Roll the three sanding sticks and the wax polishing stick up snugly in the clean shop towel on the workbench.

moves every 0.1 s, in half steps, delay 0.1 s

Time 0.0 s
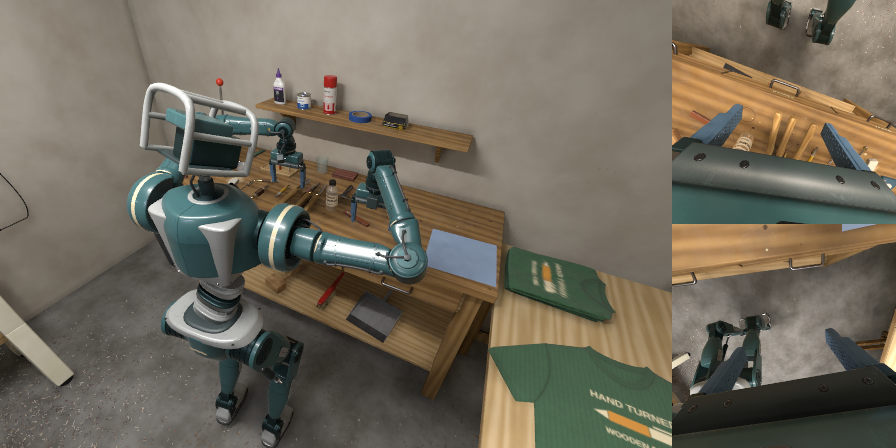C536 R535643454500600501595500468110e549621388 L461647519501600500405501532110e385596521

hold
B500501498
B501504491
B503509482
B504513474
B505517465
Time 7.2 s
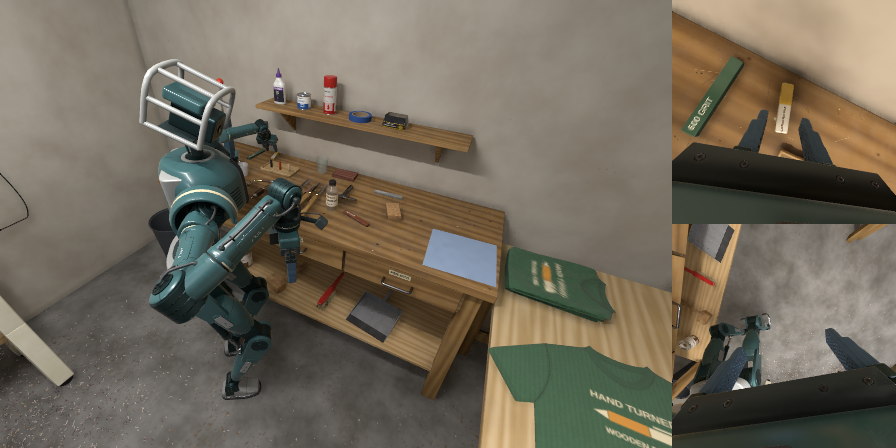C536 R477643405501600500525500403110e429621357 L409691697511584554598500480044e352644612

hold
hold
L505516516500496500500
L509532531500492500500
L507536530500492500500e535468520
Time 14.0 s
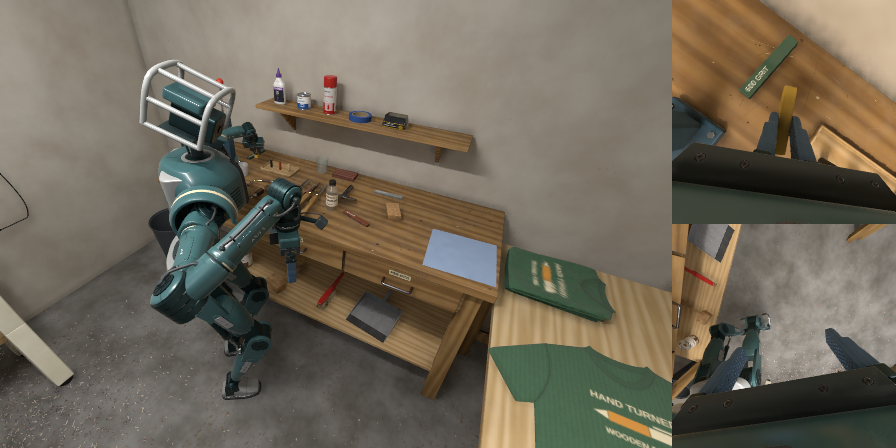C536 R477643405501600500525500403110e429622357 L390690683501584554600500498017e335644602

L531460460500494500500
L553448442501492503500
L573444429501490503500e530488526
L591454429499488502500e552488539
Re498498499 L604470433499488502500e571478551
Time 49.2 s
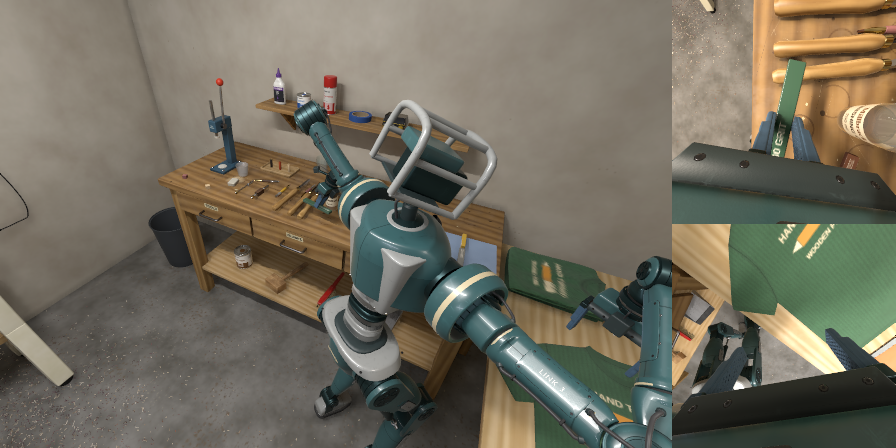C536 R654644352500600500548500412110e619622294 L490683538459590510557517580023e486574494

B518488511
B513492508
B508495505
B504497503
hold
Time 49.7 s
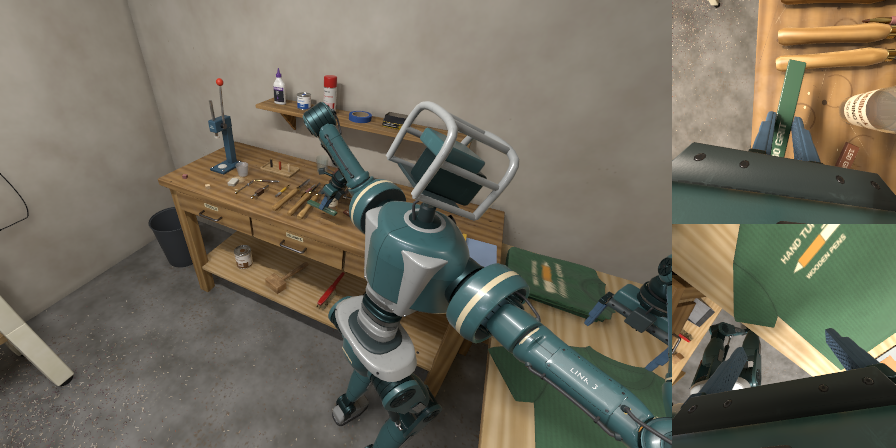C536 R662643355501600500550500413110e629622295 L493683536458590509555517582023e491574492

hold
hold
hold
hold
L534496503498520499500
L571492506495540497500e488512505
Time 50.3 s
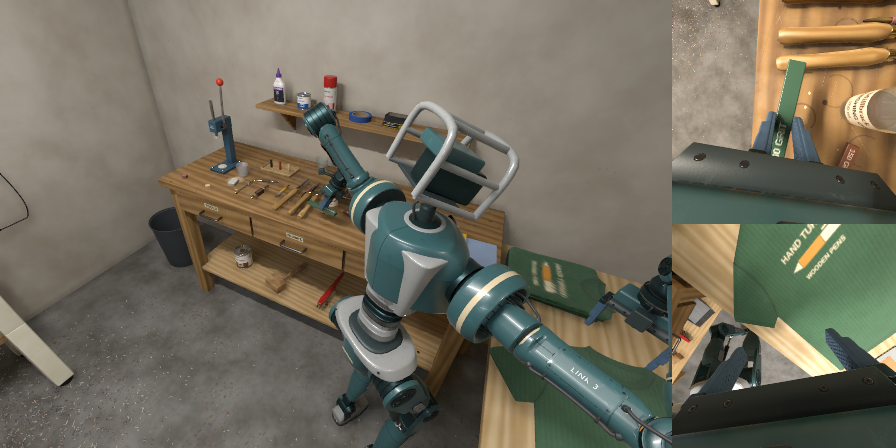C536 R662643355501600500550500413110e630621295 L493683536458590509555517582023e491574492

L598490509490560497500e460540509
L612490509489572495500e460548518
L615494508491578491500
L612498504492578489500
L605500500492578489500
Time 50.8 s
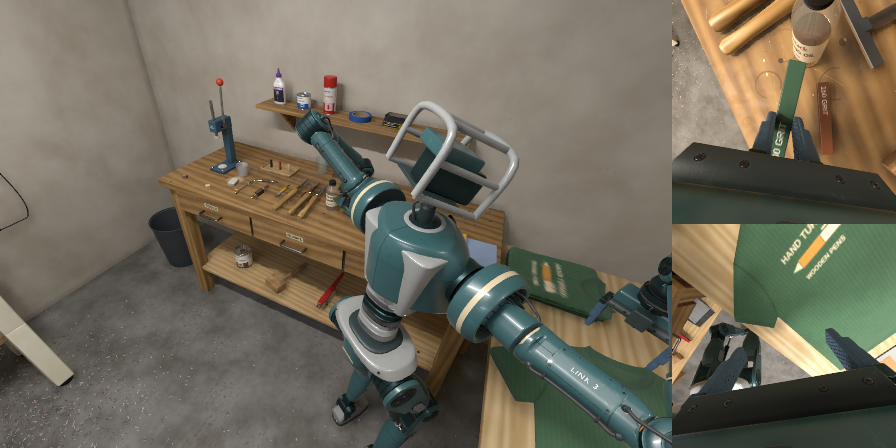C536 R662643355501600500550500413110e630621295 L519681538471593522590519539023e485582496

L597502497493578488500
L593504492492578485500
L590506489494578486500
L586506484496578485500
L583506481496578485500
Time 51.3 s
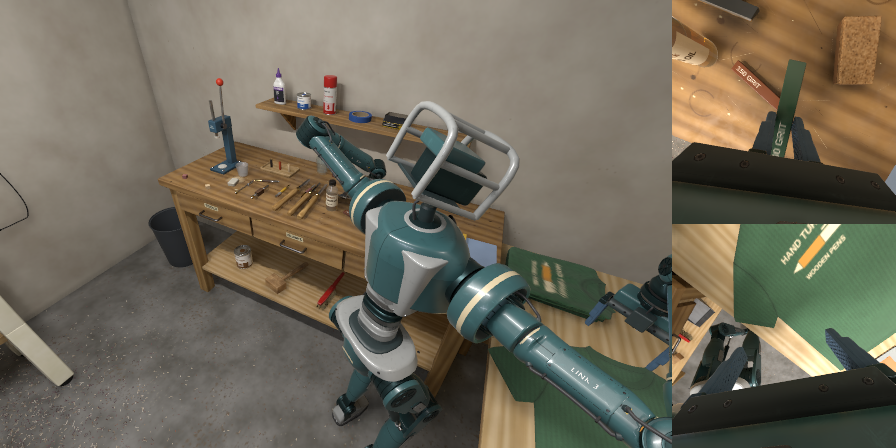C536 R662643355501600500550500413110e630621295 L545681537500596526594509467023e485589503

L578506478497576483500
L574508476499576484500
L573510474499580484500e509528531
L571508470501578485500
L568508467503578486500
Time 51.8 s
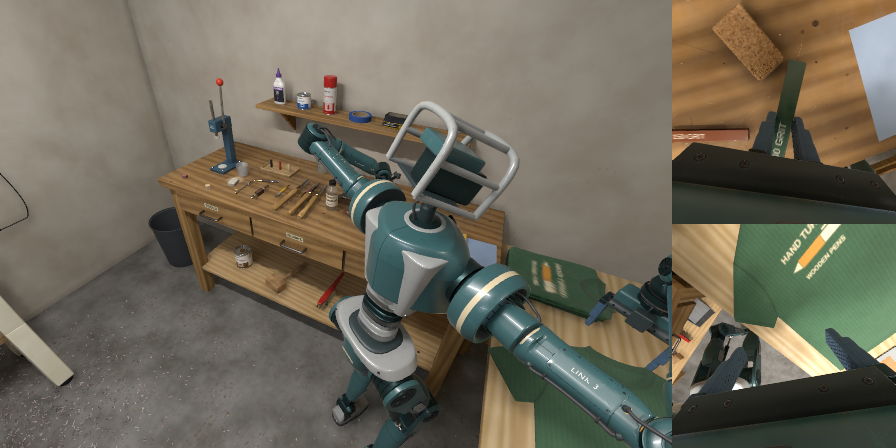C536 R662643355501600500550500413110e630621295 L567684531529595513548497412023e485597511

L564508465503578486500
L562508461503578486500
L559506462504574487500
L537504476504546493500
L511502492502516496500
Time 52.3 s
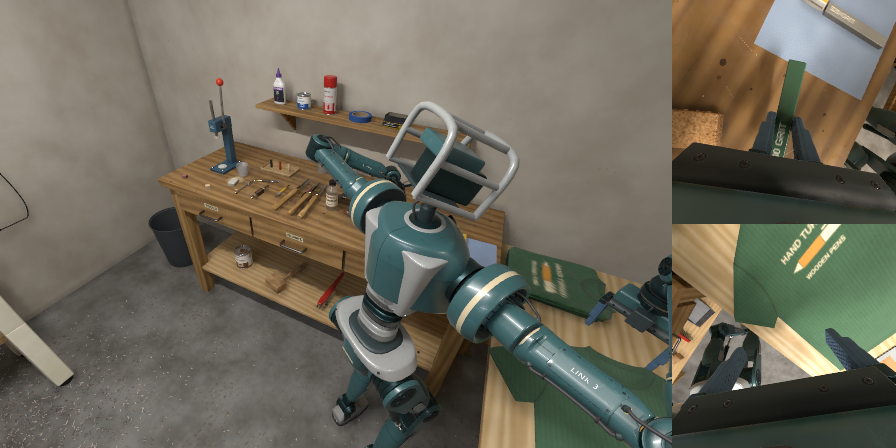C536 R662643355501600500550500413110e630621295 L584686522541590489478498402023e491611522

hold
hold
L500500500
hold
L514502489501518498500
L537504471503548495500
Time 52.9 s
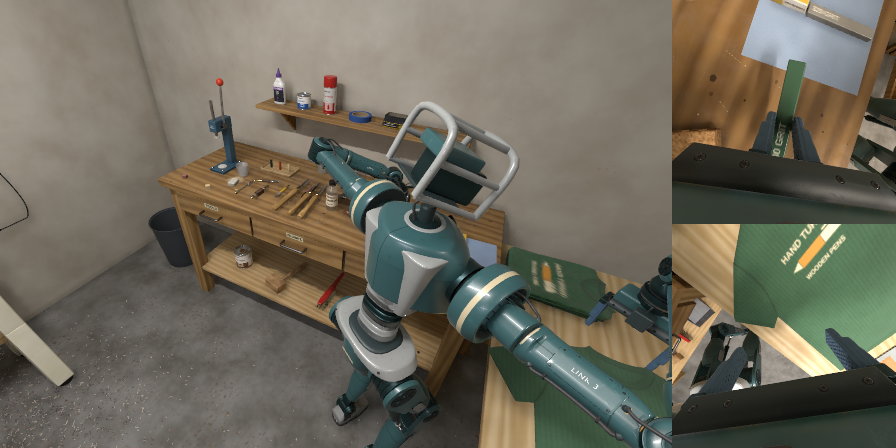C536 R662643355501600500550500413110e630622295 L586686521542590487471499404023e491613523

L554508458506570492500
L557508452507578490500
L556506450506578492500
L556506450508578493500
L556506450510578494500
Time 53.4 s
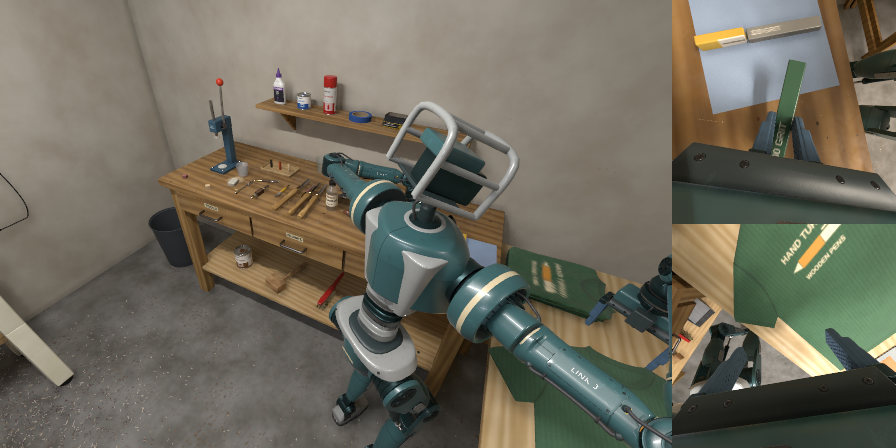C536 R662643355501600500550500413110e630622295 L598688510534588467422507438023e505635534

L557504448509578495500e623580512
L558504446508578497500
L558504446510578498500
L553504451510570498500
L545502460507558499500
